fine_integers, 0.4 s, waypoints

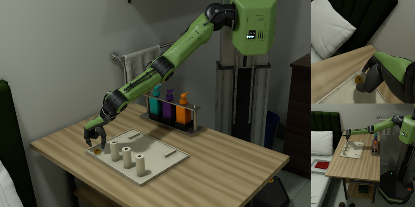R 436 -680 809, 0 0 -100, -31 -95 0, 25, tips 15 19 125, 15 74 126, 6 44 74, -10 40 66. Base. Camera 1647 -357 1505, -92 -6 -40, -4 100 -5
43569,-67953,80939,31024,-4892,7,2479,1536,1914,12454,1504,7426,12560,617,4361,7397,-1001,4025,6603,0,0,0

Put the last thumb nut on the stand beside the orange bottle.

43363,-67887,78397,31149,-4023,-4,2479,1545,1885,12458,1495,7450,12603,614,4362,7408,-998,4024,6613,0,0,-6
